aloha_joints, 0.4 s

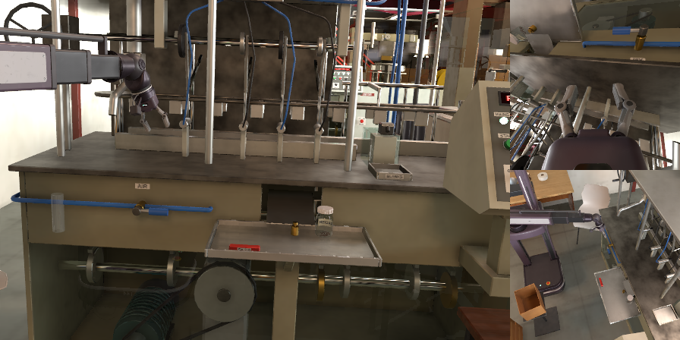R joints -72 108 108 -12 -67 -12, 319 726 337, 30 32 -90, -95 10 -29, 51. Torso joints 761. Camera 664 -774 548, -3 98 -21, 100 4 4
[-1.265, 0.108, 0.108, -0.214, -1.165, -0.210, 0.72, 0.761]

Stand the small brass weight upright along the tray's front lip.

[-1.155, 0.132, 0.132, -0.304, -0.989, -0.913, 0.64, 0.761]
